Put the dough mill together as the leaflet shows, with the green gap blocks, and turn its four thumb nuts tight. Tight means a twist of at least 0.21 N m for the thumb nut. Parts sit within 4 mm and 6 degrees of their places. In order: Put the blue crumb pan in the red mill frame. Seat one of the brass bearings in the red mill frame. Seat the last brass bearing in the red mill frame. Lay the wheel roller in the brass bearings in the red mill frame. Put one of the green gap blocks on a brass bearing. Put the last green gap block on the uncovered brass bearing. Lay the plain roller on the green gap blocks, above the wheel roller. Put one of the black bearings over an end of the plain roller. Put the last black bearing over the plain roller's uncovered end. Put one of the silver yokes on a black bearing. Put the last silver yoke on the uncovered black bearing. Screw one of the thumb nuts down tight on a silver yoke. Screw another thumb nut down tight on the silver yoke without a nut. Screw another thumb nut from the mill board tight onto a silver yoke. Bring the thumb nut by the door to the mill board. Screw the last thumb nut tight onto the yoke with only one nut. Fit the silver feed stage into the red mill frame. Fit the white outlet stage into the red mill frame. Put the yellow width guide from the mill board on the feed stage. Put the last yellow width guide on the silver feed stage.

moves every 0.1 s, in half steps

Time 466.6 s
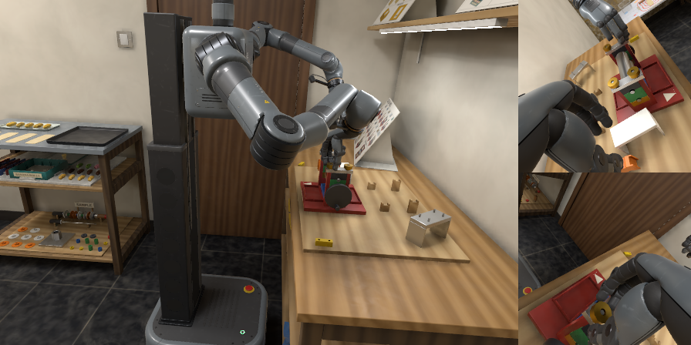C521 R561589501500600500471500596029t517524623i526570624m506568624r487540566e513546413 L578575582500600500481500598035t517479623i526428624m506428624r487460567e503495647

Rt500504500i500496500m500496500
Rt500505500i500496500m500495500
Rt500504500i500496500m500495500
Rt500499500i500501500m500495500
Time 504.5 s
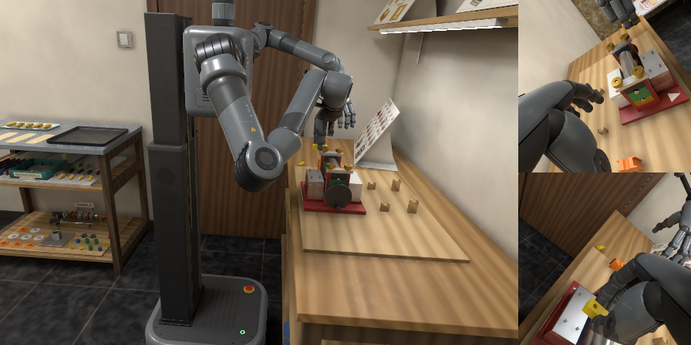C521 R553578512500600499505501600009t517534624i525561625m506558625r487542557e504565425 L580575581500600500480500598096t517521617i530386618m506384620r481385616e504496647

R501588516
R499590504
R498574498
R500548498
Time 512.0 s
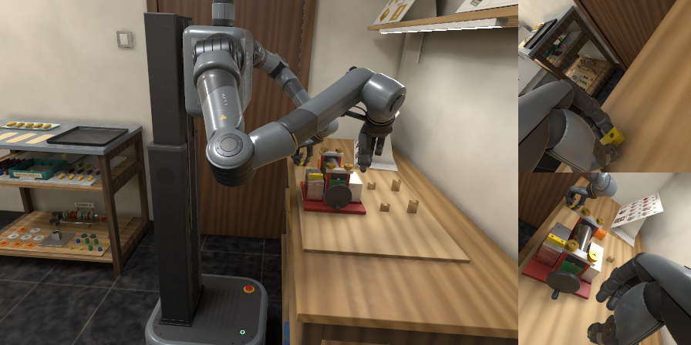C521 R573574462500600500531500595028t517525624i526569625m506569625r487540566e491555410 L554629609500600500587500450009t517467623i525439625m506442625r487460564e521528641

L500496500i499507498m500508497r500500497
L500488500r500500497
L500476500
L496466497500498500500m500508496r500500497
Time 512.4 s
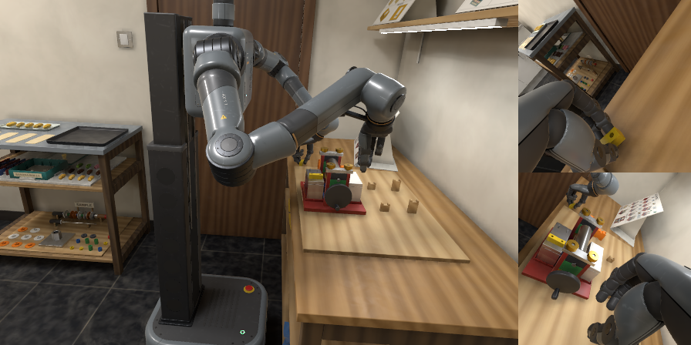C521 R573574462500600500531500595028t517525624i526569625m506569625r487540566e491555410 L554625609500600500587500450009t517467623i525440625m506442625r487460561e520526641

L489460485500490500500
L479460473500480500500
L467466454500468500500r500499498
L455474442500458500500
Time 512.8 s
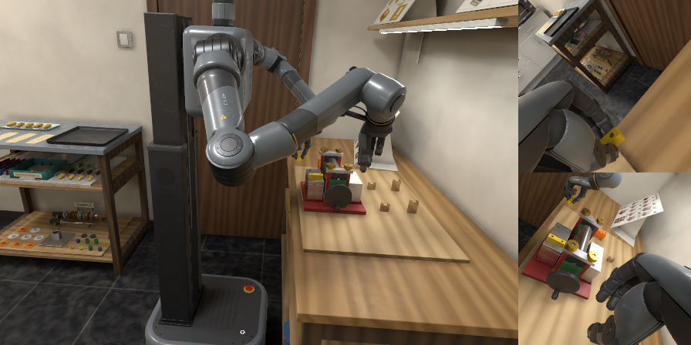C521 R573574462500600500531500595028t517525624i526569625m506569625r487540566e491555410 L548617602501600500594499467009t517467623i525440625m506443625r487459559e518522643

L447478432500450502500
L442478427500444502500t502486496r500499498
L439476422498442502500
L441474420498440500500
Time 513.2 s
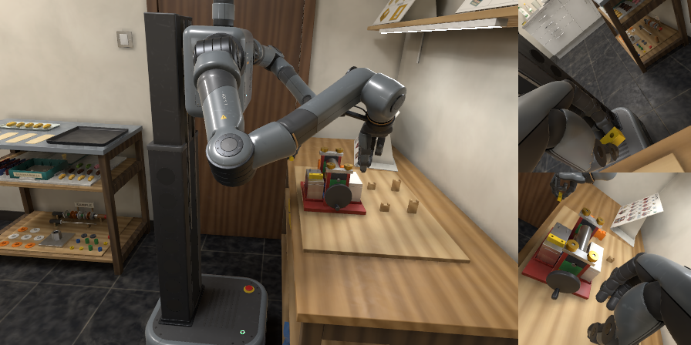C521 R573574462500600500531500595028t517525624i526569625m506569625r487540566e491555410 L536612586500600500600500507009t517467623i525440625m506443625r487458557e515520645

L449474422500440502500
L463476421498442502500
L480476422498442500500
L494476421498442500500e500492502
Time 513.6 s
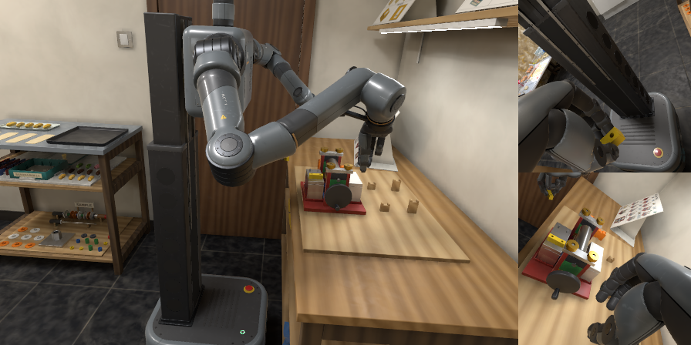C521 R573574462500600500531500595028t517525624i526569625m506569625r487540566e491555410 L529606570500600501587499548009t517467623i525440625m506443625r487458556e512518646

L512476421498442502500
L529474420498440500500
L545474422498440500500
L555474422498442500500
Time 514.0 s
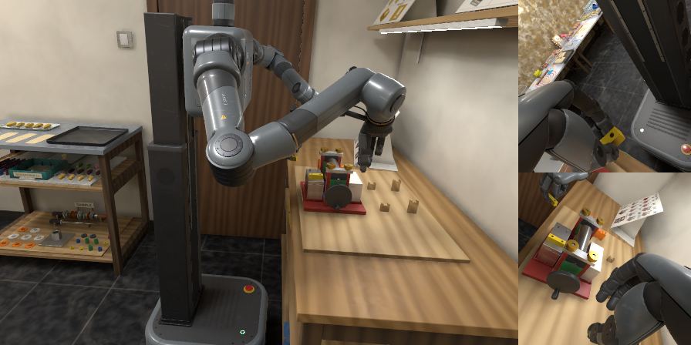C521 R573574462500600500531500595028t517525624i526569625m506569625r487540566e491555410 L536601553500600501559499581009t517467623i525440625m506443625r487458556e515519645

L559476422498442500500
L561476423496442497500
L556476428496446497500
L550480437498452498500
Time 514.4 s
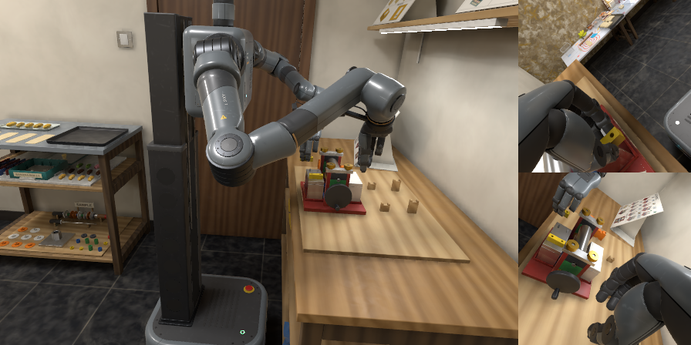C521 R573574462500600500531500595028t517525624i526569625m506569625r487540566e491555410 L547596537499600500522500597009t517467623i525440625m506443625r487458556e521526641

L541488449498462498500
L530500463498472498500
L517516479498484500500
L508526491
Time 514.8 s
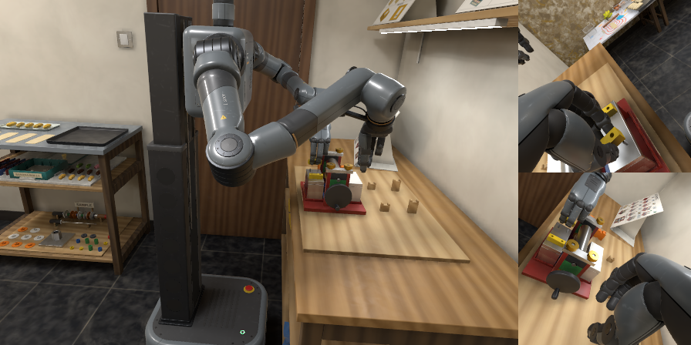C521 R573574461500600500531500595028t517525624i526569625m506569625r487540566e491555410 L553597531499600500505500600009t517467623i525440625m506443625r487458556e524532637

L502520498500498498500
hold
L500500500
hold
L500500500498502500500
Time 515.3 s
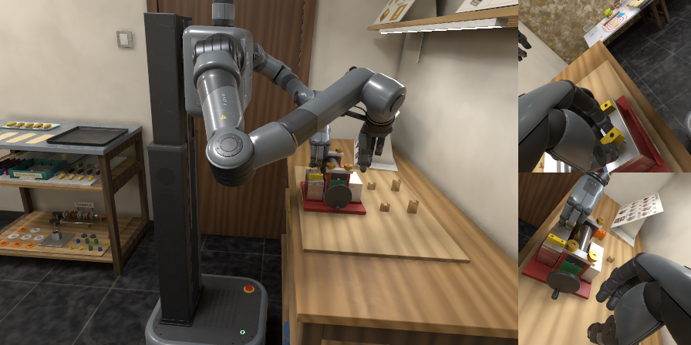C521 R573574461500600500531500595028t517525624i526569625m506569625r487540566e491555410 L553599531500600500505500600009t517467623i525440625m506443625r487458556e524534637

L500500498498510500500
L498500498498520502500
L498500498496524501500
L498502498496524501500
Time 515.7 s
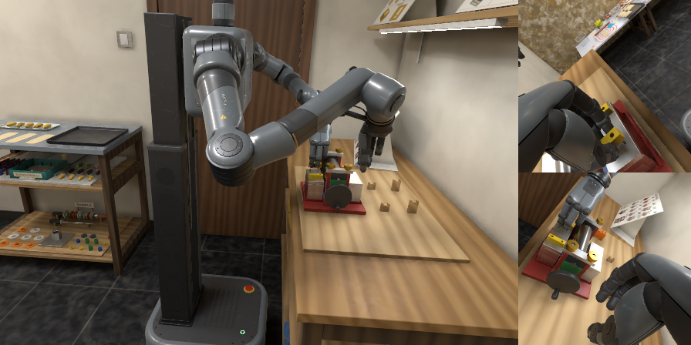C521 R573574462500600500531500595028t517525624i526569625m506569625r487540566e491555410 L553599530499600498517502599009t517467623i525440625m506443625r487458556e526533636

L498504498498516502500
L498504500
L500508500
L500512500
